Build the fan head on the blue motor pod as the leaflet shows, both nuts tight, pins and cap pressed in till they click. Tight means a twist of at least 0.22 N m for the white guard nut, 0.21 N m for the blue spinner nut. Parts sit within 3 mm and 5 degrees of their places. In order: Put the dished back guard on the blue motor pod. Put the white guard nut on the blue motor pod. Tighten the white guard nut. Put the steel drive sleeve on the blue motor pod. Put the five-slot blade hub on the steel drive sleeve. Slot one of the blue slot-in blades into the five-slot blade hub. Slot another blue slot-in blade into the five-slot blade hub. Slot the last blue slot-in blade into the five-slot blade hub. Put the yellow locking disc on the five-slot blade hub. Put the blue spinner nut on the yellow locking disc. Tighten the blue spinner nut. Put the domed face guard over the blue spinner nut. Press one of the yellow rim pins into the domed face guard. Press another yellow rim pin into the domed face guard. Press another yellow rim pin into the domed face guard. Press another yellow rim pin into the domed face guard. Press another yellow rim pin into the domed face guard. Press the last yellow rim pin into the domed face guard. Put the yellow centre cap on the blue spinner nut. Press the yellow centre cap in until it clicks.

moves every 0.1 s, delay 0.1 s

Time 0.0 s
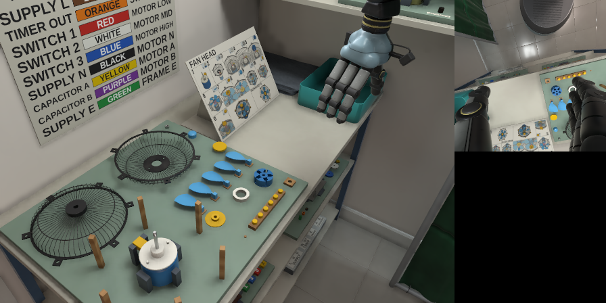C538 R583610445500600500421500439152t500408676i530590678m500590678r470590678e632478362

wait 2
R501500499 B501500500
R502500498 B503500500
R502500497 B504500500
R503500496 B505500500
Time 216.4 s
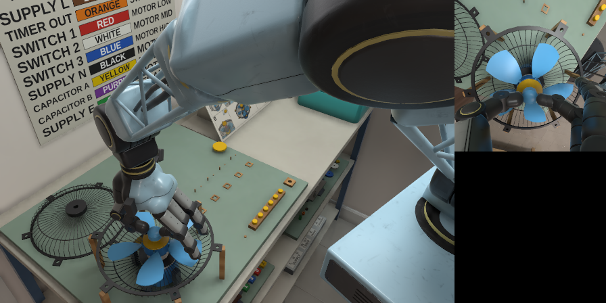C538 R465647367505600498597495478022t500476657i530595676m500521660r470594676e527510301

hold
R500501500t500510495m500483491
R501500500t500504499m500494498
Rt500499500m500500501
Rm500501500
R500500500t500499500
R500499500t500499500m500502500
R500493500t500496500m500504500e502499497
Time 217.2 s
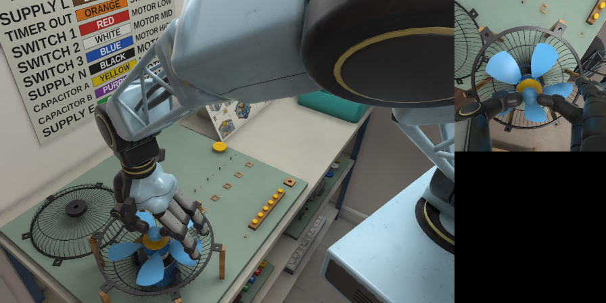C538 R465647367504600498597495477023t500475657i530595676m500521660r470594676e527510301

R500486501500499500500t500493500i500510495m500508500r500510495e506496497
R495486504500496500500t500490501i500519489m500510500r500519489
R488490509500493500500t500489504i500520488m500511502r500520488
R476497516500485500500i500518488m500508503r500518488
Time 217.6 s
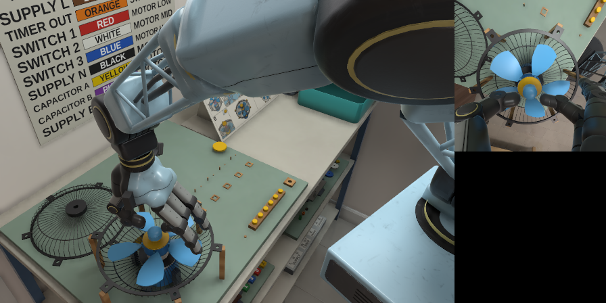C538 R465643368504600498598496479037t500469657i530604671m500529660r470604672e529508301

R465502523500478501500i500511492r500511492
R456506530500472501500t500498501i500507494r500508494
R451507534500469502500e468518535
R448507535499467502500i500503498r500503498e469520537
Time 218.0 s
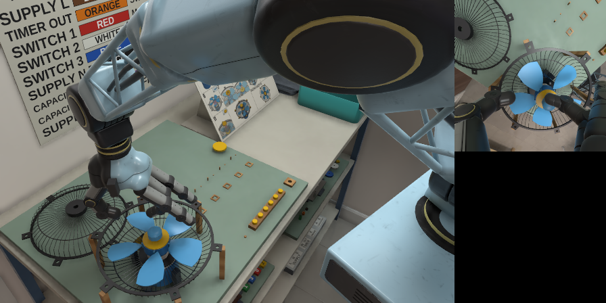C538 R451643377504600500599496509052t500461661i530622659m500536663r470622659e520512310

R448507534499467502500e470521540
R449508535499467503500e472522542
R449510535499467503500r500502498
R451515534499469503500
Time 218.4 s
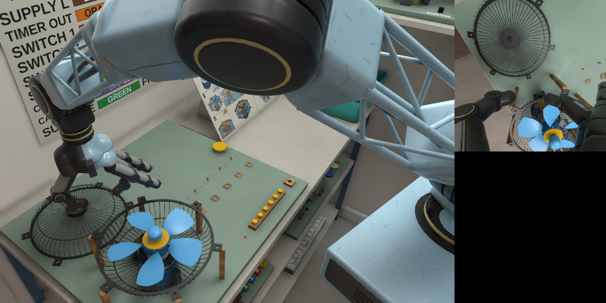C538 R428646391503600500583498555052t500461661i530625657m500536663r470623659e506522326

R454520530499472502500
R464526524499477502500
R475529516499484502500
R487526509500491502500
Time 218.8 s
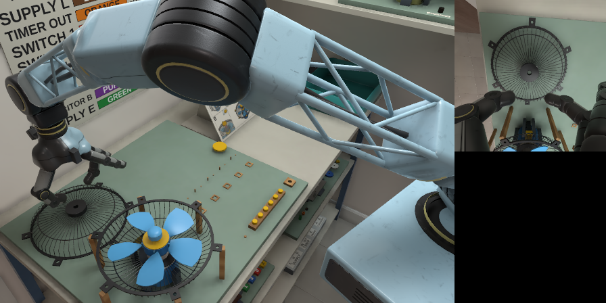C538 R409654404502600500554500584052t500461661i530625657m500536663r470623659e495536344

R495520504
R499511500500499502500
R500504500
hold
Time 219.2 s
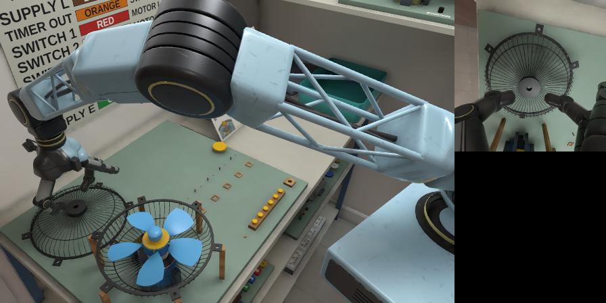C538 R405663406500600499546500589052t500461661i530625657m500536663r470623659e491543348

hold
R500505500
R500511500
R500516500e496511498
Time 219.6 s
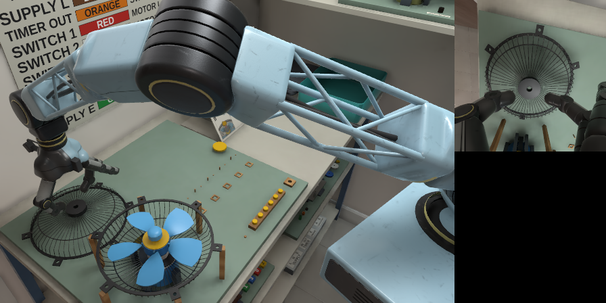C538 R405663406499600499546501589052t500461661i530625657m500536663r470623659e491543348

R500515500
R500514499
R500510500
R501506500
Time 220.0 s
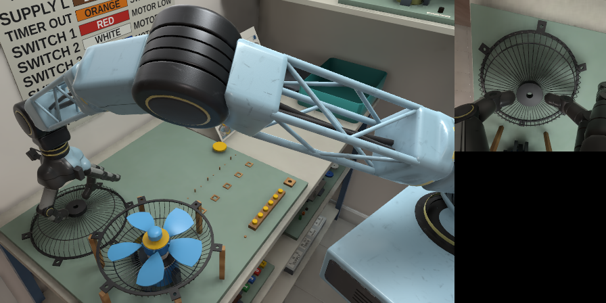C538 R405670406499600499546501589052t500461661i530625657m500536663r470623659e490547348

hold
hold
Rt500504497m500497497r500502498
R501502500t500505497m500495497
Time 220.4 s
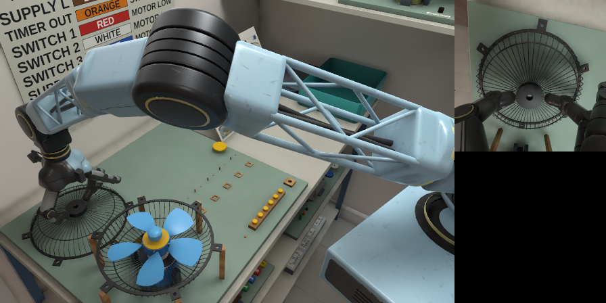C538 R405671406499600499546501589052t500461660i530625657m500536663r470623659e490547348

hold
Rt500501501r500502498
Rt500506500i500495504m500489497r500499501
Rt500511498i500493506m500481493r500496504
Rt500513496i500493506m500479491r500492506
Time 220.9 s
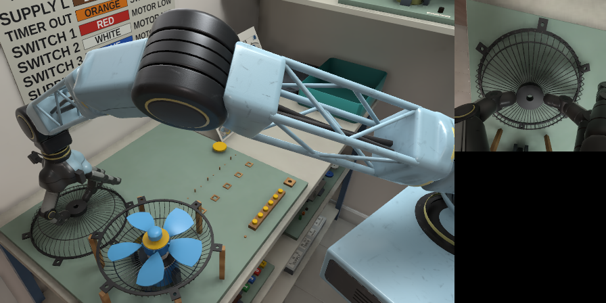C538 R405671406499600499546501589046t500463659i530623658m500533661r470622660e490548348

Rt500514495i500492506m500478490r500491507
Rt500514493i500492506r500492506
R500500500i500492506r500492505
Ri500492505r500494504
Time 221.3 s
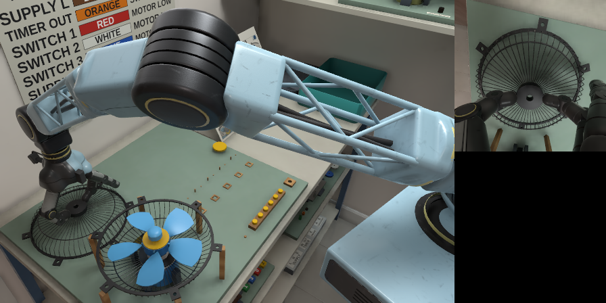C538 R405672406499600499546501589044t500465659i530614666m500532660r470612667e490548348

Ri500492505r500495503
R500499500i500494504r500494503
R500498500i500494503r500496502
Ri500496502r500496502
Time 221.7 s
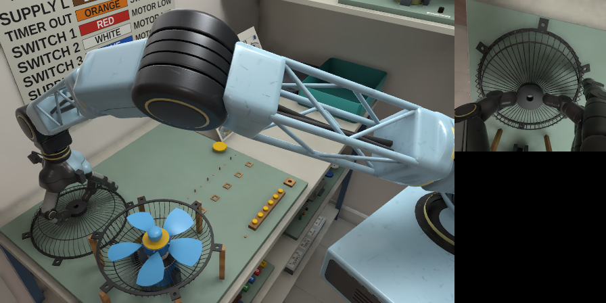C538 R405672406499600499546501589044t500465658i530605672m500532660r470604672e490548348

R500497501r500495503
Ri500496502
R501498500
hold
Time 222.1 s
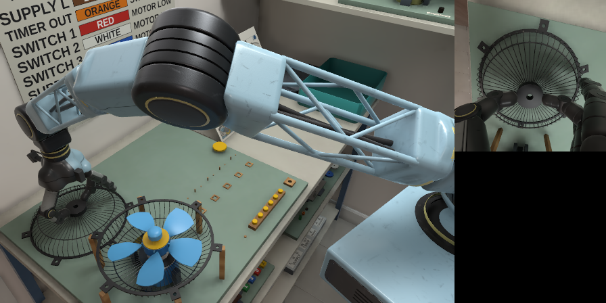C538 R405671406499600500546501589042t500465658i530601674m500531660r470600674e490547348

Ri500497501m500480491r500499500
hold
hold
Ri500512493r500511493
Rr500512493
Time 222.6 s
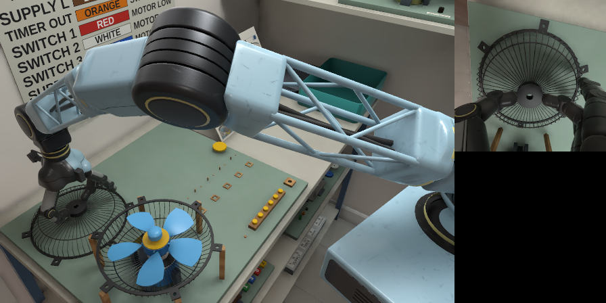C538 R405671406499600500546501589042t500465658i530599674m500531660r470600674e490547348

Ri500512493r500512493
Ri500512492r500512492
Ri500511492r500511492
Ri500511491r500510492
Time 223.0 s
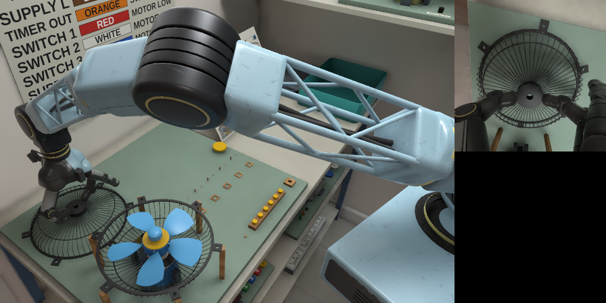C538 R405671406499600499546501589042t500465658i530615665m500531660r470616664e490547348

Ri500509493r500507494
hold
hold
R500493500
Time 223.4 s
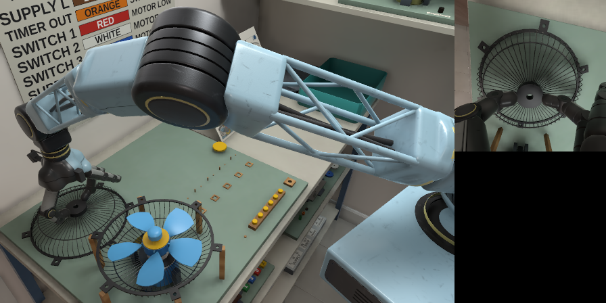C538 R405671406499600499546501589042t500465658i530625656m500531660r470625657e490547348

R500487500
R500484500
R501486500
R500491501
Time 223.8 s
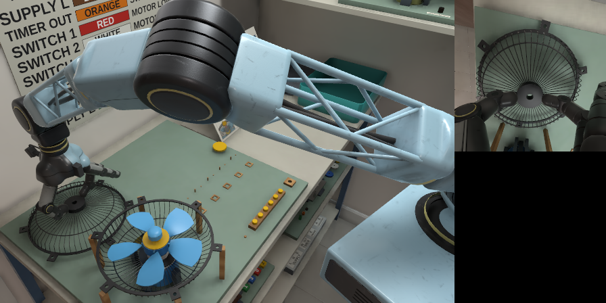C538 R405666406499600499546501589042t500465658i530625657m500531660r470625657e491545348

hold
hold
hold
R500489500
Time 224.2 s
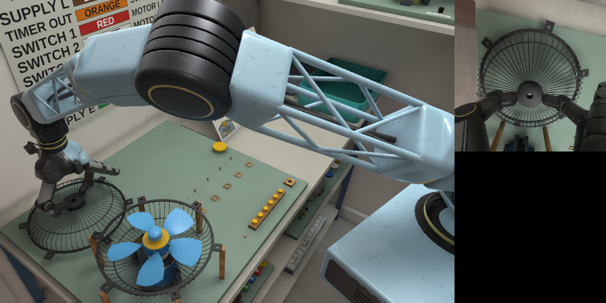C538 R405664406499600499546501589041t500466658i530625657m500530660r470625657e491544348

R501477500
R501461500
R502451499e511477495
R507444496500498500500e515470491
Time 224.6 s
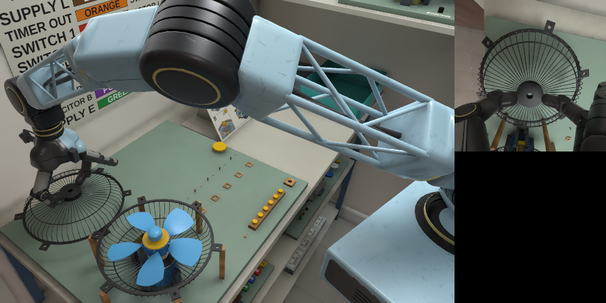C538 R406650406499600499546501589041t500466658i530625657m500530660r470625657e495536347

R515447489500496500500
R529455481500492500500
R542465473500488499500
R551476467500485499500
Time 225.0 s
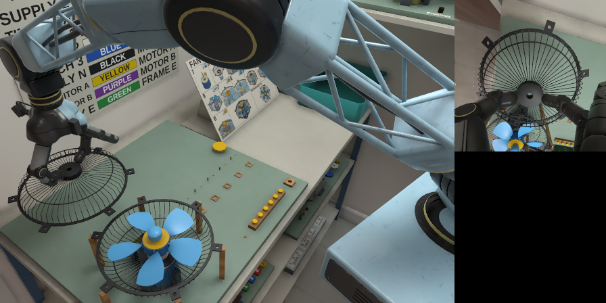C538 R415633400498600499538501592041t500466658i530625657m500530660r470625657e503523342

R554485464500484499500
R555492464500484499500e541460480
R555494464500484498500e542464482
R555495464500484498500e543466487
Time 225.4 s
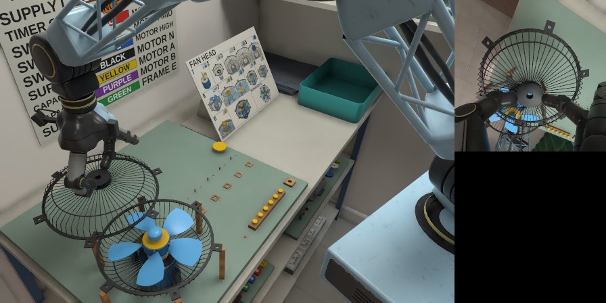C538 R437627386498600499516501599041t500466658i530625657m500530660r470625657e521502334

R554496464500484499500e544468491
R550501467499486499500e539474494
R543507472499488499500
R529516481500492498500
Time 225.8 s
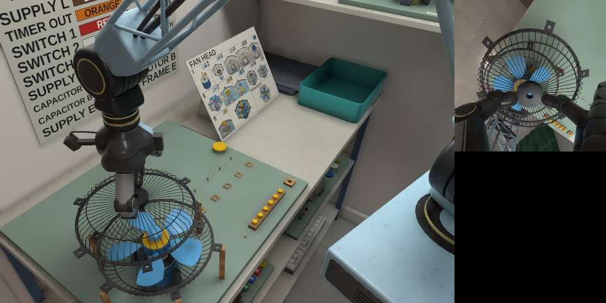C538 R460627372498600499494501600041t500466658i530625657m500530660r470625657e540488330

R516522490500495498500
R506523496
R501519499
R501510500
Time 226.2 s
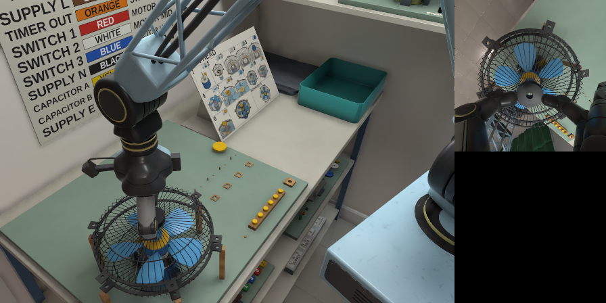C538 R466635368500600499488501599041t500466658i530625657m500530660r470625657e542487329

hold
hold
hold
R500503501
R500507501
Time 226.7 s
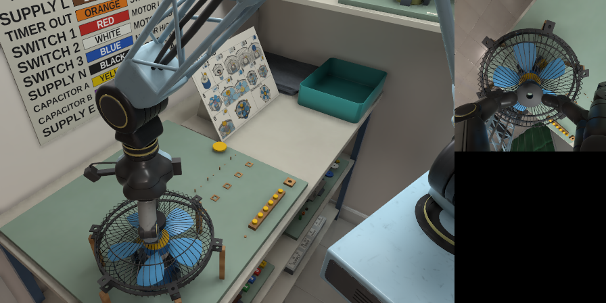C538 R466637368500600499488501599041t500466658i530625657m500530660r470625657e540489329

R500509500
R500507500
R501505501499500501500
R501504501
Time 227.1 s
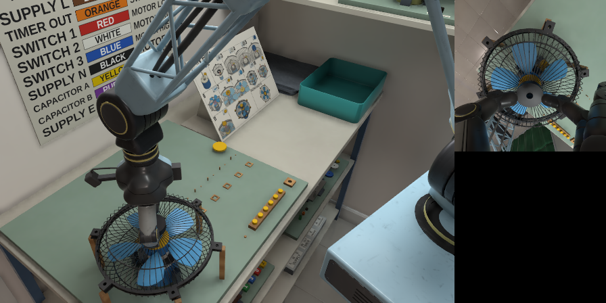C538 R465640367500600499488501599041t500466658i530625657m500530660r470625657e538490329

hold
hold
hold
hold
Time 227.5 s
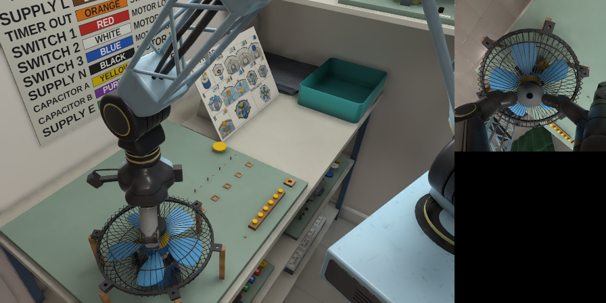C538 R466642368499600498488502599041t500466658i530625657m500530660r470625657e537490330

hold
R500500500500499500500
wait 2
R500500500500499500500
hold
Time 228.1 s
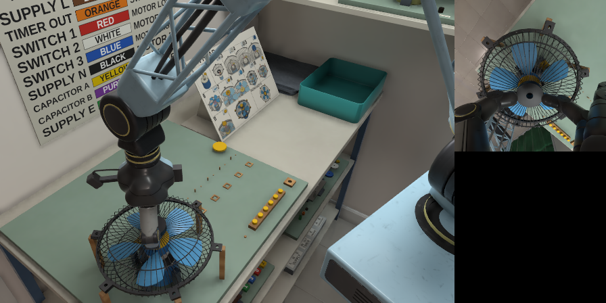C538 R466642368499600498487502599041t500466658i530625657m500530660r470625657e537490330

hold
Rt500507497i500501499m500490496
R501499500t500499500i500501500m500499500
Rm500501500
Rt500499500
Rt500498500i500501499m500502500
Rt500497501m500504501
Rt500494505i500502498m500507506
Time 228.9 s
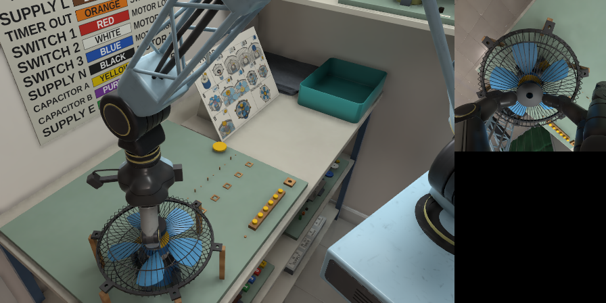C538 R466641368499600498486502599044t500464658i530623659m500532660r470625657e537490330

R500499500t500495506m500507508
R500493501t500497505m500505506
R500487501i500503497
R501485500
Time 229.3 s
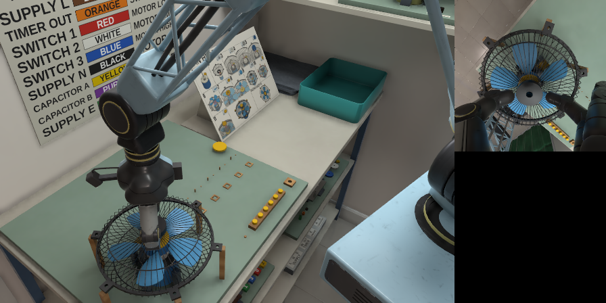C538 R466640368499600498486502599057t500459664i530622659m500540667r470625657e538490331

R501488500
R500493500i500504496
Rt500499500
hold
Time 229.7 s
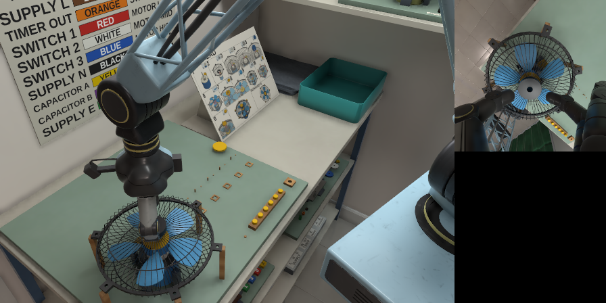C538 R466635368499600498486502599057t500459665i530622660m500540668r470625657e541487331

hold
R502491502500499500500t500504495i500503497m500496495
R505483504500498500500t500507492m500493492
R514484508500496500500t500510493i500503497m500491493
R524493513500494500500t500509496m500490497e515490507
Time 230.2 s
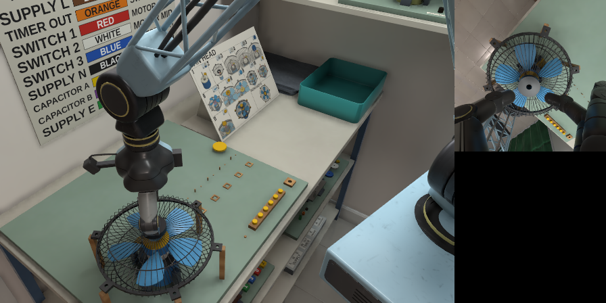C538 R466632369499600498485502599050t500462662i530621660m500535663r470625657e544486332

R533506520500491500500t500506499m500490500
R540518525501489499500t500504500m500495500
R544526528501488499500t500503501m500495500
R544530527500488500500t500505501m500496500
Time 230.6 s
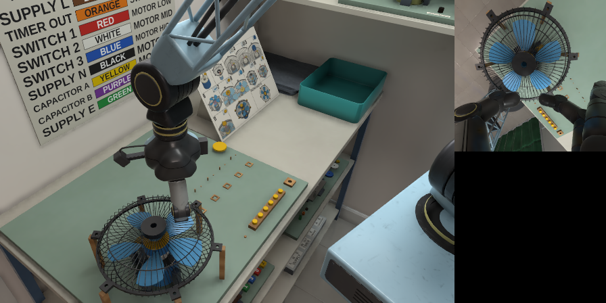C538 R479634376499600498472501596031t500471657i530621660m500525660r470625657e549482337

R543531527500488500500
R543530527501488500500t500504500
R540528524501489500500t500499500e492504523
R536525521500490500500t500501499i500502498m500495498r500498501e491506521
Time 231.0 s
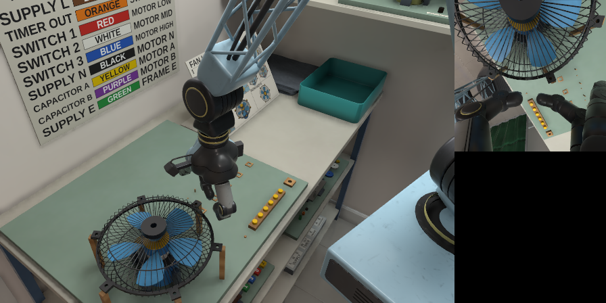C538 R498647388499600499455501589023t500475658i530621660m500521660r470625657e547482348

R534525520500491500500t500501500i500504496m500499500r500499500e489507523
R534527521500491500500t500502499i500504497m500498499e485510524
R533528520500491500500t500502501i500503497m500502501r500502499e482513525
R527529516501493500500t500502500i500504496e481515526
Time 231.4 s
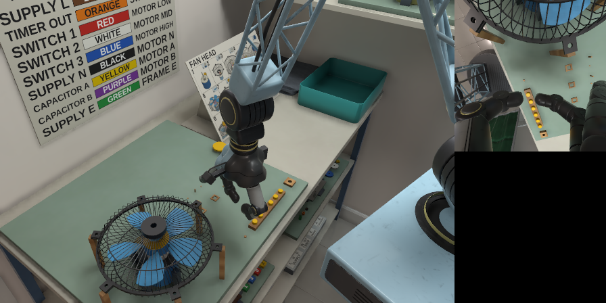C538 R512658398499600499443500582020t500476658i530621661m500519660r470623658e542485358

R519527512501495500500e483515528
R511522507m500501500e489512528
R505516503500499500500e495509523
Re498504512
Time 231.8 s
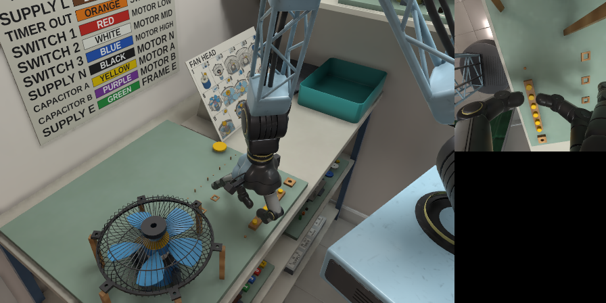C538 R521670403499600500437500577020t500477658i530624657m500520660r470625657e535491370

R500502500
hold
hold
R500506500
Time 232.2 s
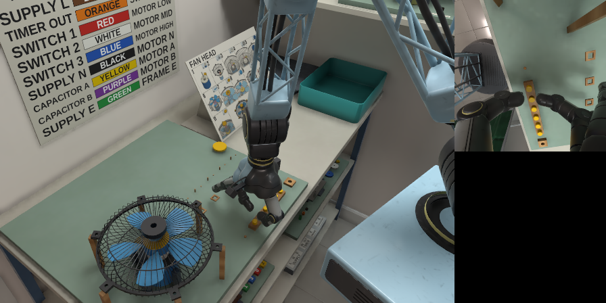C538 R521672403499600500436500577020t500477658i530625657m500520660r470625657e534492373

R500513499
R500516500
R500514500
R500507499
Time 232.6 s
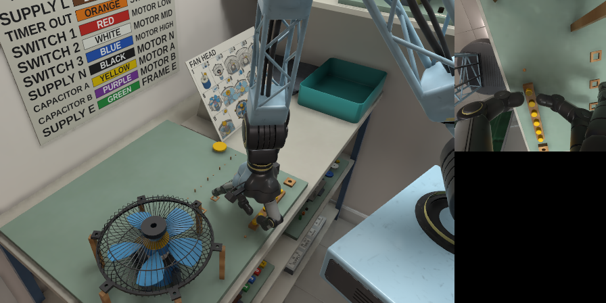C538 R521676403499600500436500577020t500477658i530625657m500520660r470625657e532495379

R500502499
hold
hold
R500501501t500502500m500498500
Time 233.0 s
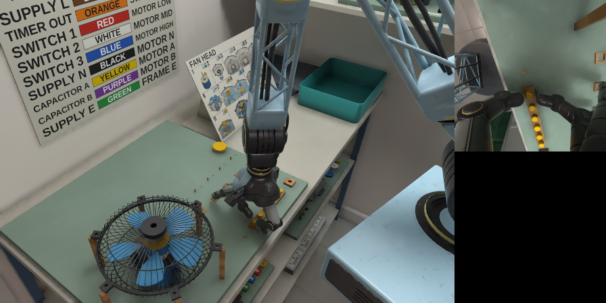C538 R521678403499600500436500577020t500477658i530625657m500520660r470625657e532496382

Rt500505500m500495500
hold
Rt500504500m500495500
Rt500503500m500495500
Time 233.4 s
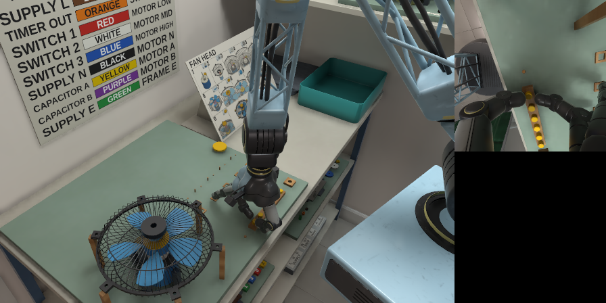C538 R521679403499600500436500577013t500481658i530625657m500517660r470625657e532496383

Rt500503500m500495500
Rt500499500m500495500
Rm500498500
Rt500504497i500497503m500493496r500498501
